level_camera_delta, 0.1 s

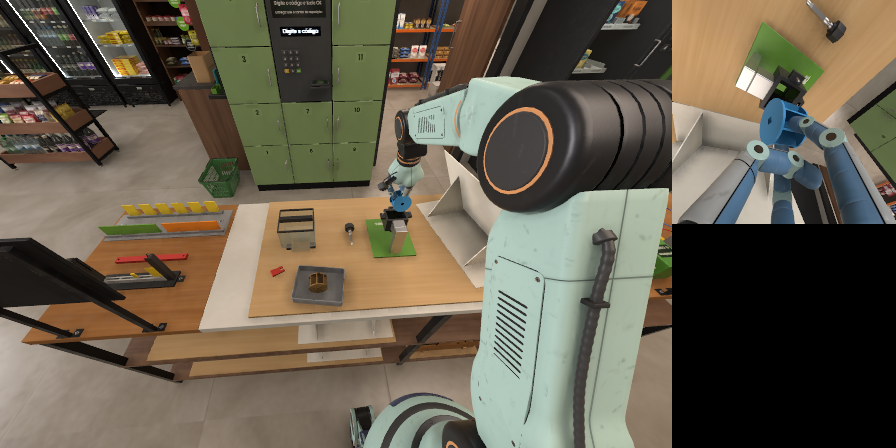R 207 466 548, 12 97 20, -14 -18 97, 26, tips 0 28 103, 16 5 150, -16 6 150. Base. Head -4 48. Camera 1559, 0 74 67, 100 0 0

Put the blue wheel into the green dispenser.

R499521503503502502485i486497495m513497495 B500500500
